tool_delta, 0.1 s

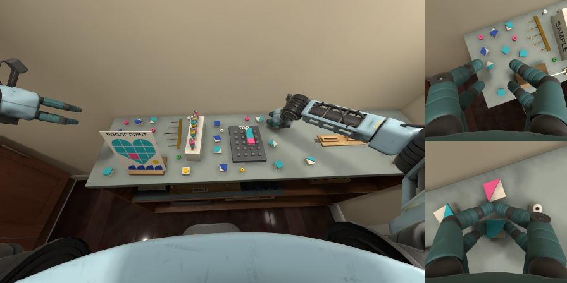R 316 543 481, 13 87 48, 96 0 -27, 0, tips 19 -10 127, 19 5 125, -19 19 130, -19 -20 130. L -422 308 303, 16 85 51, 95 0 -30, 36, tips 19 26 131, 19 -26 131, -19 -26 131, -19 26 131. Base. Head -3 56. Camera 572, 0 83 56, 100 0 0

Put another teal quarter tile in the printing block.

R514497473501500497524t500489504i500516506m500502501r500500501 L500500500500500500501t500500500i500500500m500500500r500500500 B500500500
